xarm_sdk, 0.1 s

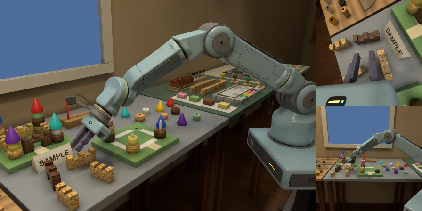R 812 219 93, 62 43 -66, 55 -83 -2, 22. Camera 609 892 439, -4 -94 -33, -100 4 1
arm.set_servo_cartesian([812.0, 218.7, 93.5, -178.7, -49.0, 32.6])
arm.set_gripper_position(259)

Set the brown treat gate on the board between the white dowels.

arm.set_servo_cartesian([848.2, 239.8, 84.5, -178.5, -49.6, 31.9])
